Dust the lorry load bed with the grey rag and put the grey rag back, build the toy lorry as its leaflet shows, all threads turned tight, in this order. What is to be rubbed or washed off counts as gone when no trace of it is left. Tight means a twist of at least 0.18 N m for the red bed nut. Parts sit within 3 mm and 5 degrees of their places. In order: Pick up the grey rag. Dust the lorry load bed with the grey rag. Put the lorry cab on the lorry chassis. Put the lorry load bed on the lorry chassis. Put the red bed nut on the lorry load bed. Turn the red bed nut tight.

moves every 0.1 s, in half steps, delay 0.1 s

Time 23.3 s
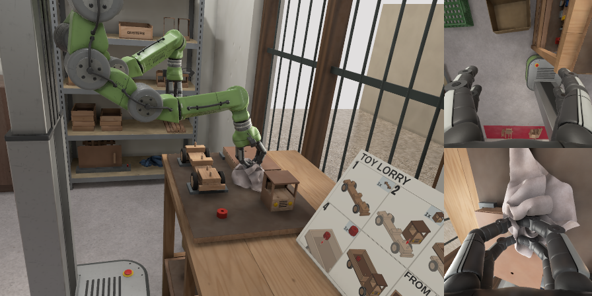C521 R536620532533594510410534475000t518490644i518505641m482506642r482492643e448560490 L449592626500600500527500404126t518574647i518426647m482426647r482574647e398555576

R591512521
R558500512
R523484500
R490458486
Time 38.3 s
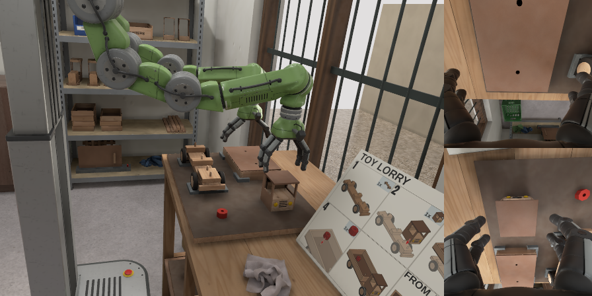C521 R550600486500600500404500473104t518439647i518560647m482560647r482440647e473548480 L530612569500600500404500473126t518595632i518405633m482405633r482595633e452548570

R498552503 L499552502
R499554502t500505500i500498500m500498500r500502500 L500546500t500499502i500503502m500503502r500497502
R497558501t500507500i500496500m500495500r500504500 L497544501t500499501i500504503m500504503r500496503
R496556500 L496538500t500489506i500520510m500520510r500480510
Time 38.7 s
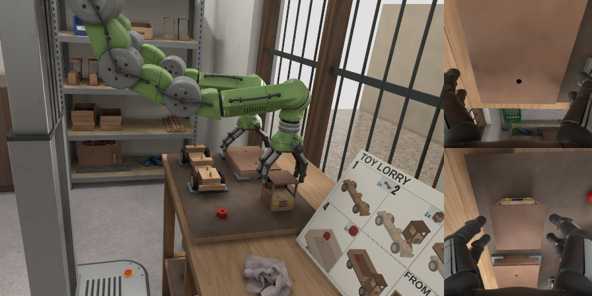C521 R550611487499600500404499473101t518442647i518559647m482559647r482441647e473551480 L530623569499600500404499473126t518594633i518406634m482406634r482594634e453549570

R494548501i500496500m500495500r500504500 L496524500t500498501i500501500m500501500r500499500
R497538501i500496500m500496500r500504500 Lt500499502i500498499m500498499r500502499
R497522501i500496500r500504500 Lt500503499i500493496m500493496r500505497
Rt500502500 Lr500502499
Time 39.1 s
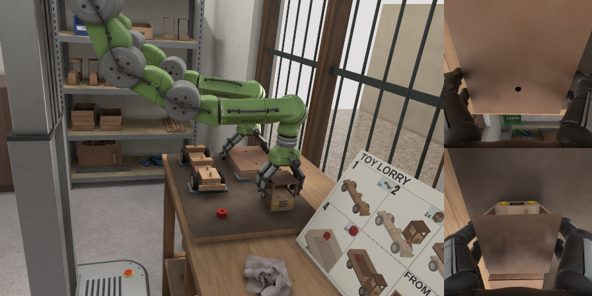C521 R550621487499600500404499473092t518446647i518554647m482553647r482446647e473554480 L530627569500600500404500473126t518591635i518410636m482410636r482590636e454550570

R497498501i500495500m500494500r500506500 Lm500499500
Rt500511501i500482500m500481500r500518500 Lt500497503i500503503m500503503r500497503
Rt500503500i500497500m500496500r500504500 Lt500495504i500505504m500506504r500494504
Rt500502500i500496500m500500499 Li500506504m500508505r500494504
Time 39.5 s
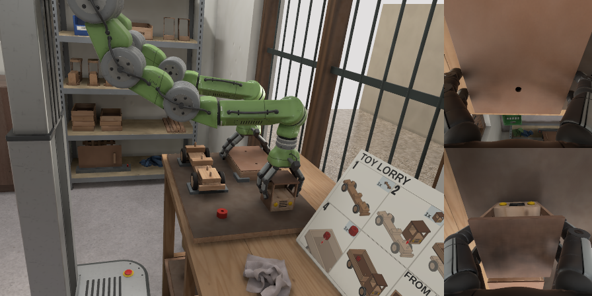C521 R550622487500600500404500473077t518452647i518545647m482545647r482453647e473555480 L530627569500600500404500473126t518590637i518409636m482410637r482590636e454550570

Rt500504500i500488499m500487499r500514499 Lt500494504i500507505m500508505r500493505
Rt500522498i500464493m500463493r500537493 Lt500499500i500502501m500501501r500499501
Rt500537492i500446481m500446481r500555481 Lt500486506i500522509m500521508r500478509
Rt500540490i500445478m500444478r500559478 Lt500471509i500545511m500545511r500454512
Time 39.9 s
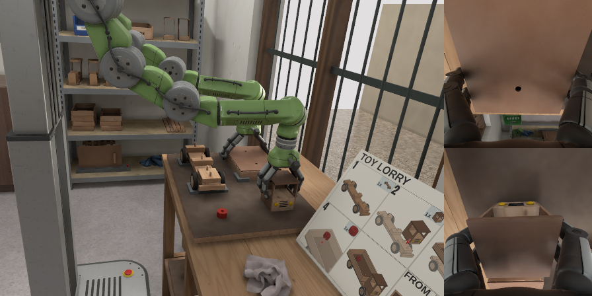C521 R550622487500600500404500473073t518453647i518543647m482543646r482454647e472555480 L530627569500600500404500473126t518586639i518414639m482414639r482587639e454550570

Lt500459510i500564508m500564508r500435509
Lt500460510
Ri500445478 Lt500460509r500437508
Lr500438508
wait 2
R494472501 L496480502
R491446504 L496458502
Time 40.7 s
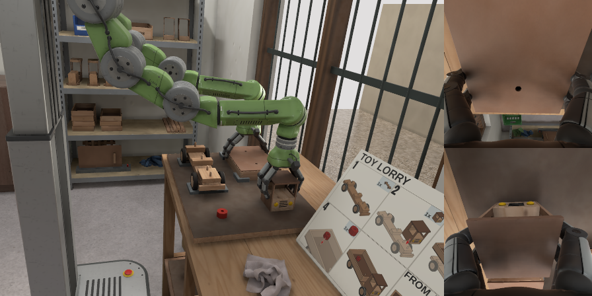C521 R550621487500600500404500473073t518454647i518543647m482543646r482454646e473555480 L530627569500600500404500473126t518583640i518418640m482418640r482584640e454550570

R484420507 L491440504
R472406507 L480436506
R453404511 L469436509
R433418517 L462436512
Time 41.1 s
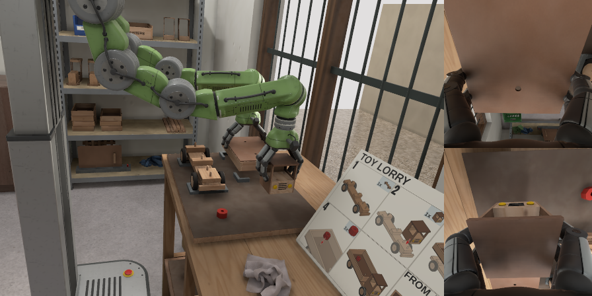C521 R546605488501600500404501473073t518454647i518543647m482543646r482454646e469553480 L528615570500600500404500473126t518583640i518418640m482418640r482584640e450550570

R414446525 L459438513
R405470528 L461440514
R398488529 L466446514
R397496530 L472454511
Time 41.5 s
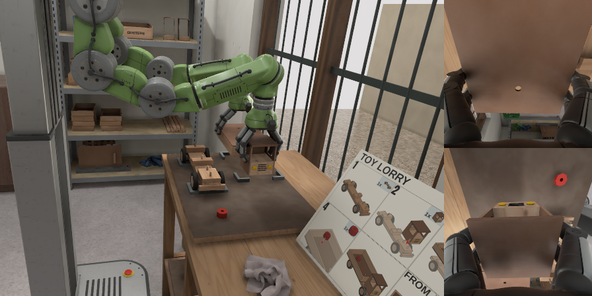C521 R528595492501600500404501473073t518454647i518543647m482543646r482454646e456554481 L520603572501600500404501474126t518583640i518418640m482418640r482584640e443551571

R395500529e415502497 L481472507e498494503
R398500529 Le501504503
R406504527
R415508523
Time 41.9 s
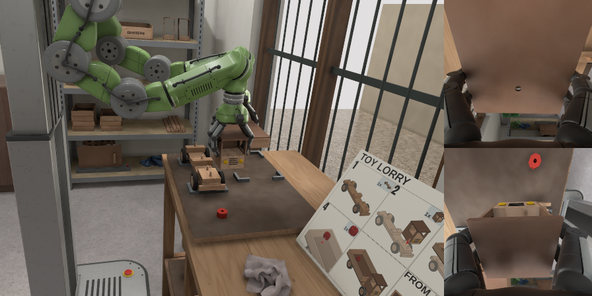C521 R507595498501600500404501473073t518454647i518543647m482543646r482454646e437556480 L517598573500600500404500473126t518583640i518418640m482418640r482584640e441550572

R436512517
R453516511
R475512506
L498498499498500499500
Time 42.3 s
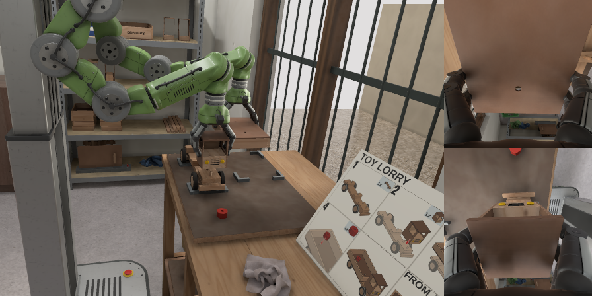C521 R495598502501600500404500473073t518454647i518543647m482543646r482454646e426558478 L517598573500600500404500473126t518583640i518418640m482418640r482584640e441550572

Re496484500 Lt500459510i500559508
R497498501e498482499 Le502502501
hold
hold
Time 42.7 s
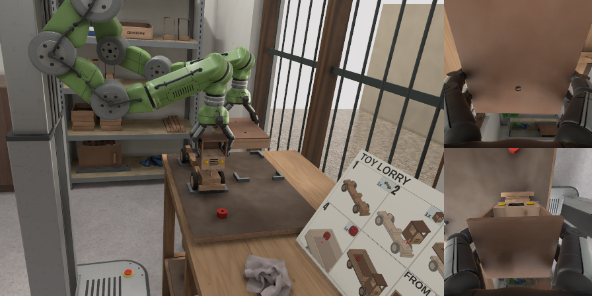C521 R495598502500600500404500473073t518454647i518543647m482543646r482454646e425557477 L517598573500600500404500473126t518584640i518418640m482418640r482584640e441551572

R496508500
R496520500498502499500
R496524500
R498524499
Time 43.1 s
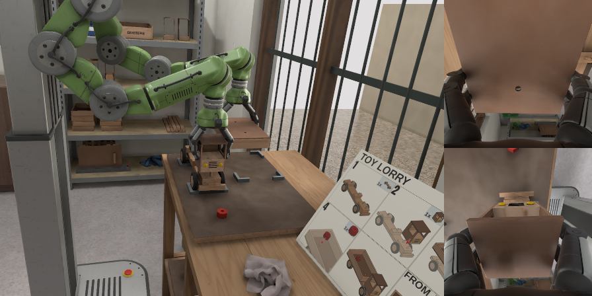C521 R495601502500600499403500474073t518454647i518543647m482543646r482454646e424558477 L517598573500600500404500473126t518584640i518418640m482418640r482584640e441551572

R498524499
R497522501
hold
R497502501
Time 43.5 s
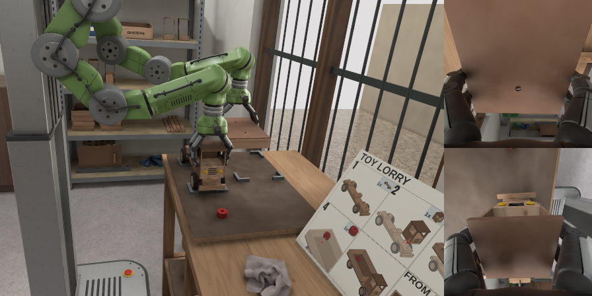C521 R495606502500600499403500474073t518454647i518543647m482543646r482454646e424560477 L517598573500600500404500473126t518584640i518418640m482418640r482584640e441551572

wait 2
R497502501t500529494i500453487m500453487r500549487
Rt500512500i500477498m500476498r500527498
Rt500481500i500518502m500518502r500485502
Rt500454488i500547490m500542493r500455490
Rt500454486i500551486m500556483r500447483
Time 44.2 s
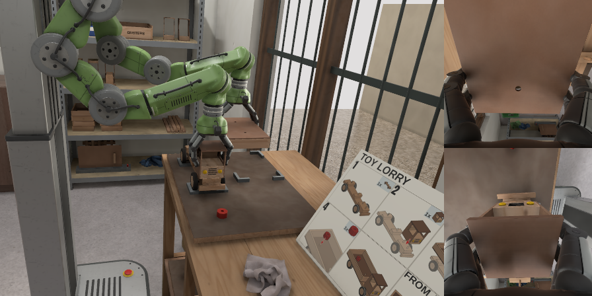C521 R495606502500600499403500474076t518452647i518544648m482545648r482453648e424560477 L517598573500600500404500473126t518584640i518418640m482418640r482584640e441551572

Rt500465483i500539484m500542483
Rt500484489i500523485m500524485r500479486
Ri500512491
Rt500494494
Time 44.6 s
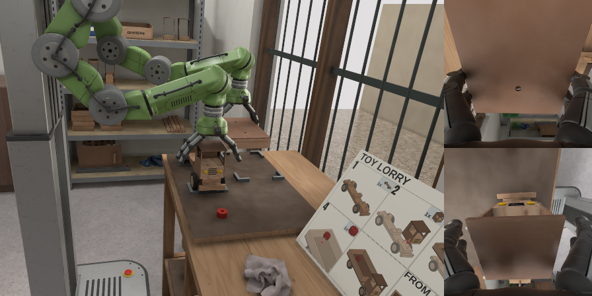C521 R495607502500600499403500474126t518405633i518596634m482598633r482402632e423561477 L517599573500600500404500473126t518584640i518418640m482418640r482584640e441551572

Rt500498497
hold
R497484501t500505504i500494504m500494504r500505503 L498494499498502496500
R497458501 L498488496495506490500
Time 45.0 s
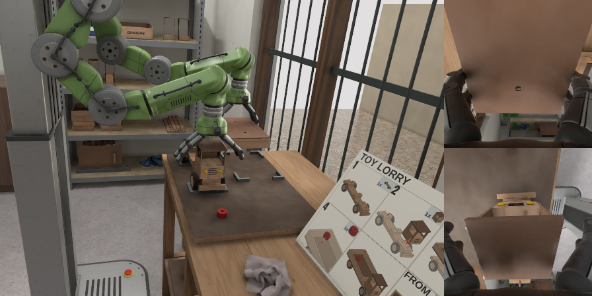C521 R495607502500600499403500474126t518399627i518602629m482602629r482400630e423561477 L517598573500600500404500473126t518584640i518418640m482418640r482584640e441551572

R501430498501500498500i500494504m500494504 L496482495489512484500
R509408496501500494500t500502501i500496503m500496503r500504503 L494478494486518477500i500558508
R525404487499502486500t500501501i500499501m500499501r500501501 L495476492484522473500
R545414473497506475500 L498476492484522473500
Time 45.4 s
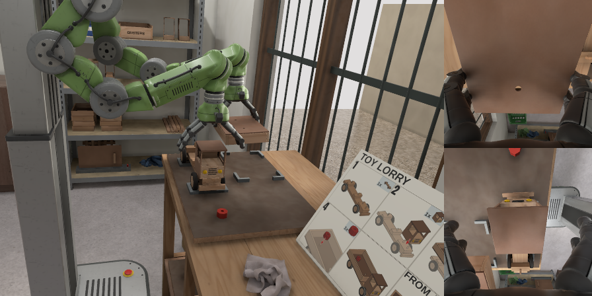C521 R496593501503600500403502474126t518404631i518596633m482596633r482405633e425555477 L517596572511599493402509481126t518584640i518418640m482418640r482584640e436554573

R562438453488512469500r500499499e512490503 L500476493484522473500
R569468434478520467500e511498502 L500476493484522473500
R572484425472524466500e514514504 L499476490484522473500e484512507
R573484423471526463500e510514504 L498476492484520473500e470512510
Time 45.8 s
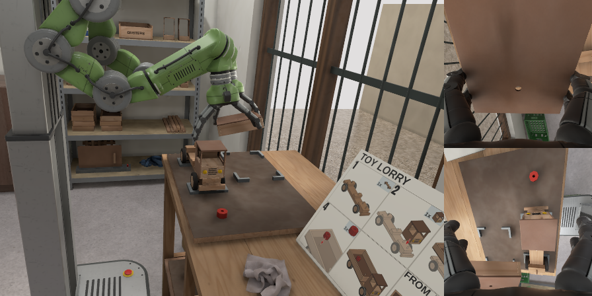C521 R508580492522597491404520481126t518405632i518596633m482596633r482405633e427551478 L518591570528594479404527496126t518584640i518418640m482418640r482584640e429559575

R574474426471526459500 L498476492482520472500
R572466432472524457500 L497476493482522472500
R576458438474520454500 L499476494484522473500
R576452446478516449500 L500478493484522473500
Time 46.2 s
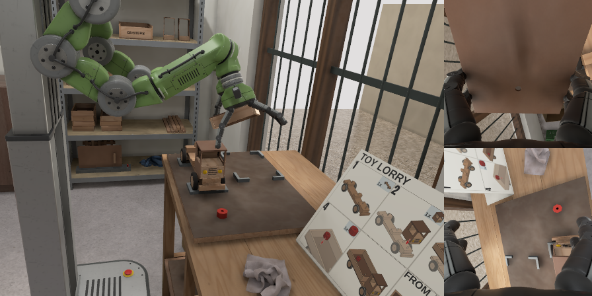C521 R525575476543584467410543492126t518405632i518596633m482596633r482405633e430555478 L518586568541584463411546506126t518584640i518418640m482418640r482584640e423562577

R576444453481514446500 L501478491484522473500t500458510i500557508r500438508
R574434461482510445500 L500478493484522473500
R571426469484506443500 L500476493484520473500
R567422478486502439500 L498476492484520473500
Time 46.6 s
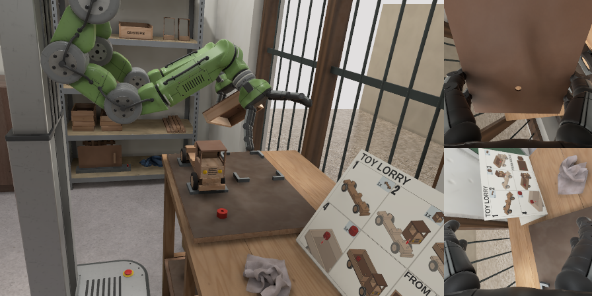C521 R542563465565559451430571493126t518405632i518596633m482596633r482405633e434560479 L519581566549570447424563514126t518584640i518418640m482418640r482584640e419564578

R562418491488496439500 L498476492484522473500
R557412502488490439500 L501478491484522473500
R553410514491484438500 L502478492484522473500
R548410525491480438500 L500480493484522473500
